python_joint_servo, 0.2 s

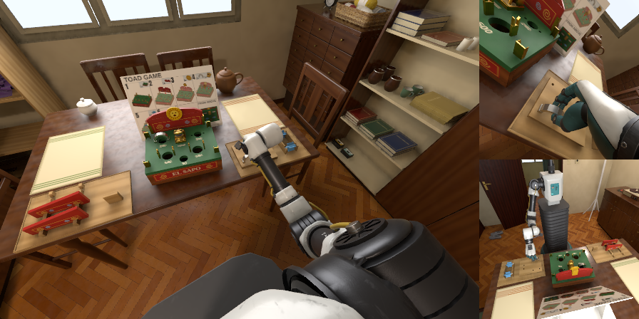R joints 16 21 95 14 -72 10, 525 -364 66, 0 0 -100, 99 -15 0, 11, tips 15 34 124, 24 59 125, 7 60 125, -10 40 62, -21 39 56. Torso joints 347. Base. Head -30 48. Camera 77 -44 684, 55 -33 -77, -50 -87 2
arm.servo_j([0.278, 0.359, 1.663, 0.247, -1.262, 0.181])
arm.gripper.move(0.011)
arm.move_thumb(0.015, 0.034, 0.124)
arm.move_index(0.024, 0.059, 0.125)
arm.move_middle(0.007, 0.060, 0.125)
arm.move_ring(-0.010, 0.040, 0.062)
arm.move_little(-0.021, 0.039, 0.056)
torso.move(0.347)
base.move(0.000, 0.000, 0.000)
head.move(-0.523, 0.840)

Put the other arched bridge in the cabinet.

arm.gripper.move(0.000)
arm.move_thumb(0.016, 0.050, 0.118)
arm.move_index(0.022, 0.051, 0.122)
arm.move_middle(0.006, 0.051, 0.121)
arm.move_ring(-0.010, 0.040, 0.059)
arm.move_little(-0.021, 0.040, 0.054)
head.move(-0.521, 0.840)
